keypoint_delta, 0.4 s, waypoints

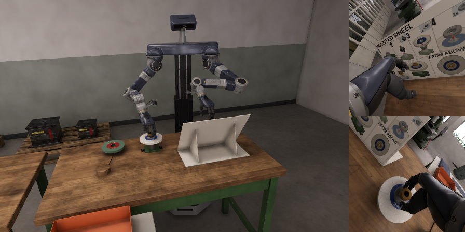R -177 661 1326, -2 100 1, 54 2 -84, 41, tips 14 19 124, 24 74 125, 6 75 125, -10 41 59, -22 41 54. L 193 581 1388, 0 100 0, -62 0 79, 66, tips 15 -6 124, 24 -87 125, 6 -87 125, -9 -40 66, -21 -39 59. Base. Camera 782, -1 38 93, 100 3 0

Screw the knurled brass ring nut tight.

R499499500471501454535500541t500500500i500500500m500500500r500498504l500498504 L500500500498500503503501496t500500500i500500500m500500500r500500500l500500499 B500500500
